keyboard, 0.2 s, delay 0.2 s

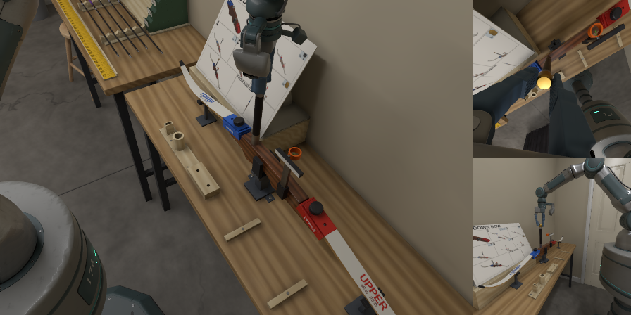R 65 494 644, 0 100 0, -32 0 -95, 26. Base. Camera 843, 2 76 66, 100 -3 0

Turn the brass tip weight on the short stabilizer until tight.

> a3 w5 e26 x24
